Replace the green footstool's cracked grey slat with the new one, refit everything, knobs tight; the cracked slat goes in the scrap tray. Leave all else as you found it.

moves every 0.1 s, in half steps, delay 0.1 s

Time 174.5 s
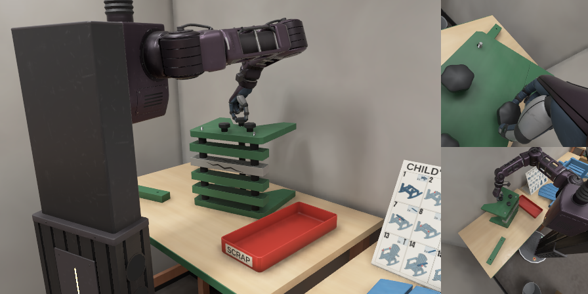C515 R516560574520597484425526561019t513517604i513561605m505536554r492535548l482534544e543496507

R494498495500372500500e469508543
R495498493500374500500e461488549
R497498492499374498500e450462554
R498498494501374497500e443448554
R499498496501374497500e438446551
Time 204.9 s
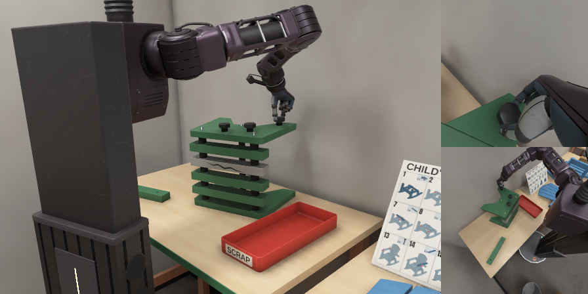C515 R549561573495600495565507576018t512518604i513560605m506538552r492535547l482535542e549489495

hold
Rt501508499i501492499
Rt500501500i500499500
Rt500498500i500502500
Rt500496500i500504500
Rt500492500i500508500m500500502r500500501l500500501
Rt500490500i500509500m500499505r500498503l501498502
Rt500493500m500498506r500499505l500499503
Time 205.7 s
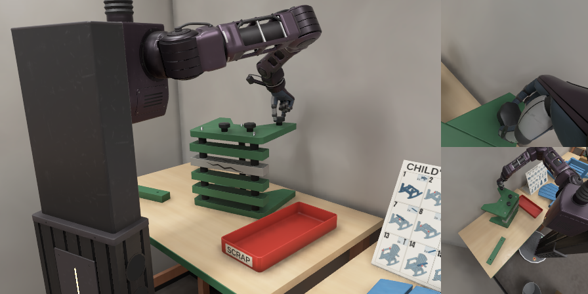C515 R549561573495600495565507576025t512514604i512565605m506538553r492535547l481535543e549489495

Rm500499506l501498503
Rm500500505r500500502l500499504
Rr500500502
Rl500500503
Rr500500502
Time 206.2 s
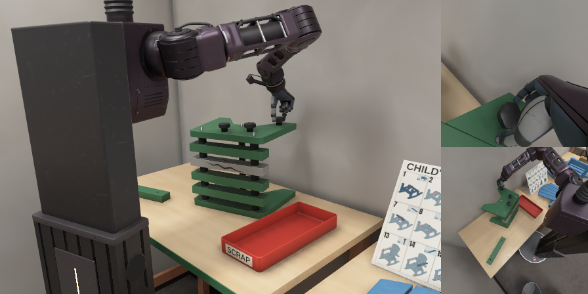C515 R549561573495600495565507576034t512507604i512571605m506536561r492534553l482532548e549489495

R497498499m500500501r500500502
hold
R497494499
R497488499
R497482499
R497474499
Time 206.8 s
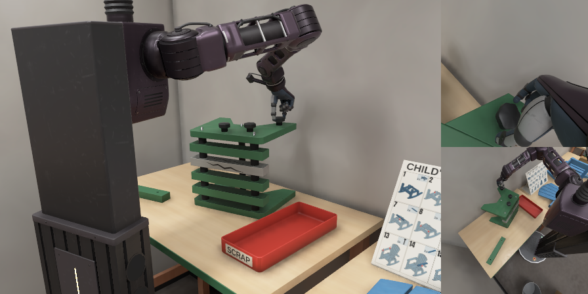C515 R549559573495600495565507576035t512507604i512571605m506536563r492534555l482533550e548489495

R497466499
R497460499498500501500
R497464499
R497476499500500500500
hold
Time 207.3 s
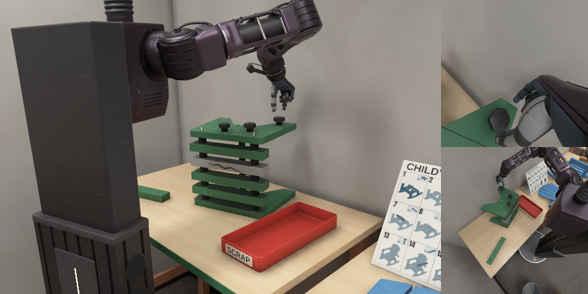C515 R549551573494600494565508576035t512507604i512571605m506536563r492534555l482533550e548485493

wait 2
Ri500501500
Rt500497501i501505501m499501507r500499503l500500501
Rt500491500i503511500m498508524r500498515l501497508
Rt500486499i504514499m498531538r497516539l500505528
Rt501487498i504511499m498550533r496544544l497529540
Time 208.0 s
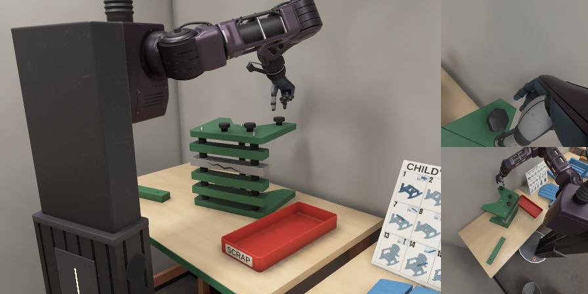C515 R549551573494600495565508576046t512501605i514579606m505539580r492532566l483530555e548485493

Ri503507499m500538518r496556528l492554527
Rt500496499m501523503r500541507l494547508
Rm500510500r502517498l498527495
Rt500499500r501506499l500510495
B500501501
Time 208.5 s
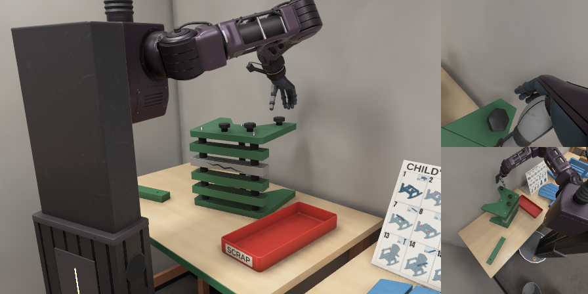C515 R549551573494600495565508576081t512490603i518589604m503588606r489588602l476585588e548485493

Rr500502500l500502499 B499508510
B496522526
B493537543
B490549556
B489555564
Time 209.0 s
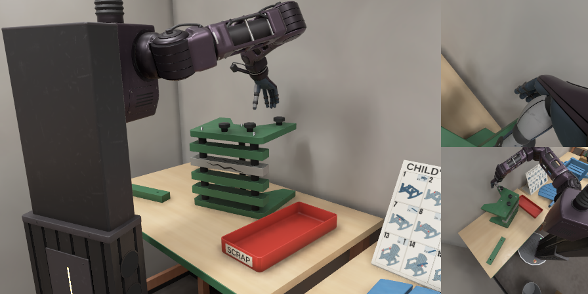C515 R529551586494600494558508581081t513489603i518589604m503589606r489590602l476588586e538485504

B489556566
B490551561
B491541549
B494528533
B498513516
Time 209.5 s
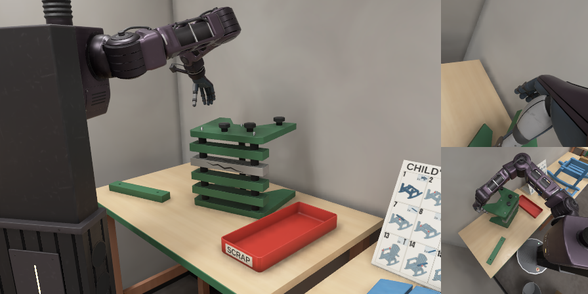C515 R476551611497600493539508592081t513489603i518589604m503589606r489590602l476588586e502485533

hold
hold
hold
hold
hold
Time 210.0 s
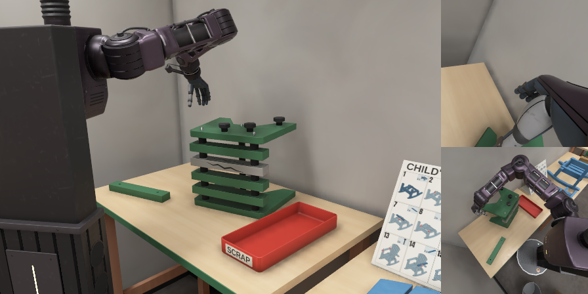C515 R474551612496600493538508592081t513489603i518589604m503589606r489590602l476588586e498485536

hold
hold
hold
R474526491502502499500t500505501i500495501m500496499r500495500l500497502
R446554486502504499500
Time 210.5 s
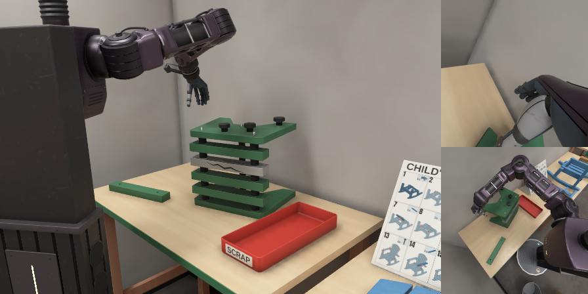C515 R473551612496600493538508592081t513490603i518589604m503589606r489590602l476588586e498485536

R426580481502506499500t500505501i500495501m500496500r500496500l500496502
R419588478502506499500t500505501m500499500r500497500
R415596476503506498500t500509502i500496501m500498501e461548546
R414596474503506498500t500503500i500499500m500499500e454558549
R413598473503508498500t500506500i500498500m500498500e445566550
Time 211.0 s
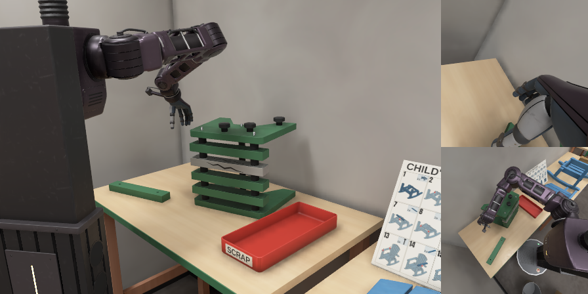C515 R454573607498600495543505590070t513500606i518581606m503584606r490583602l476583588e491494546

R411598474503508498500t500509501i500496501m500497500e437574546
R412600476503506498500t500495499i500502499m500499500l501499501e429580542
R411600477503506501500i500503499e426584534
R412598476503506501500e423584526
R418592477503508498500l500501500e419582517
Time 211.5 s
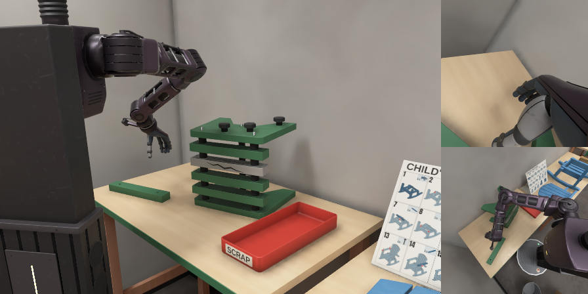C515 R432599601498600498548503588071t513498605i518582605m503582605r490583602l477582589e474513557

R424584478503506498500e421578509
R432578479503506498500e427572500
R450566484e442558494
R465554488
R481532494
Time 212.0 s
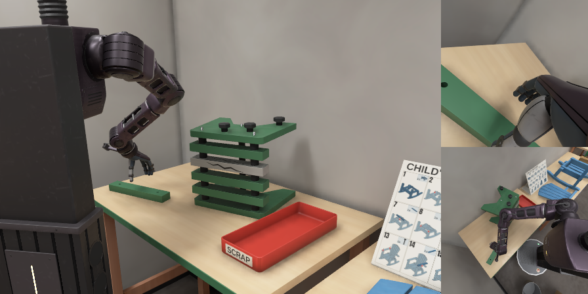C515 R416619596500600500552500585074t513496604i518583605m503582605r490583602l477582589e456532558

hold
hold
hold
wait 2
R501500502500502500500
hold
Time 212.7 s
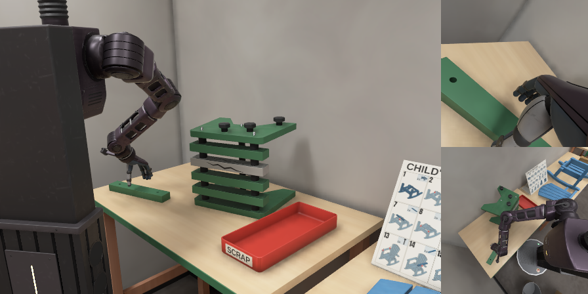C515 R415621596500600500552500585074t513496604i518583605m503582605r490583602l477582589e453535557

hold
hold
R499514498t500513500i500488500m500488500r500489500l500490503
R497530499l500489503
R496538498t500512500i500489500m500488500r500489500l500488502e489540481
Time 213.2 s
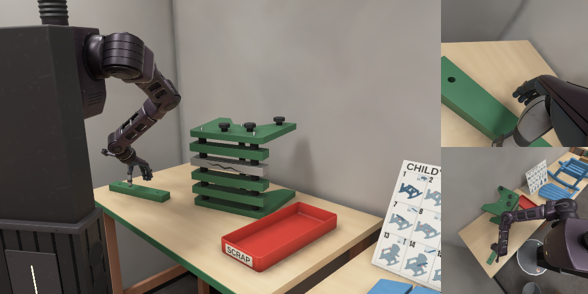C515 R415623596500600500553500585061t513502605i518576606m503576606r490577602l477576591e452536557

R496538498t500511500i500489500m500489500r500489500l499492499e491540480
R499532498t500505500i500497500m500498500r500493500l499497499e492532481
R499524498t500510499i500496499m500498499r500494500l500499499e493524486
R499516498t501518498i500494499m500497499r500498499
Ri500493499
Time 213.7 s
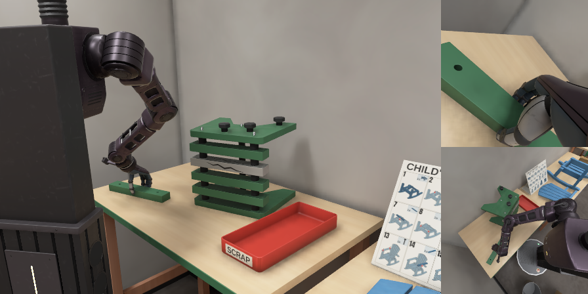C515 R415631596500600500553500585044t513510605i518567605m503568605r489567603l477566592e450544553

Rt501518497i500492499m500495499l500499500
Rr500498500
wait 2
R499496498
R499486498
R500472500
R500464500
